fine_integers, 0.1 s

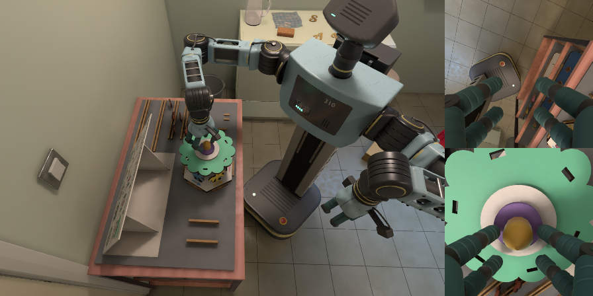R 421 -225 191, -1 0 -100, 100 -2 -1, 37, tips 18 -27 131, 19 27 131, -19 26 131, -19 -26 131. L 360 250 307, 0 0 -100, 91 -41 0, 33, tips 19 25 131, 19 -25 131, -19 -25 131, -19 25 131. Base. Camera 717 186 936, -37 -39 -84, -72 69 0
42146,-22546,19105,-22433,-21940,63,3698,1847,-2661,13116,1857,2656,13115,-1857,2648,13071,-1857,-2608,13067,35953,24966,30676,-26378,-17049,-21,3301,1856,2471,13102,1857,-2451,13128,-1857,-2524,13112,-1857,2474,13084,0,0,0

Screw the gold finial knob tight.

43154,-22307,19154,-15368,-27289,-6,3705,1847,-2690,13112,1857,2625,13110,-1857,2665,13070,-1857,-2561,13046,35943,24964,30673,-26374,-17050,-20,3322,1856,2438,13111,1857,-2478,13134,-1857,-2535,13110,-1857,2396,13038,-2,-12,3
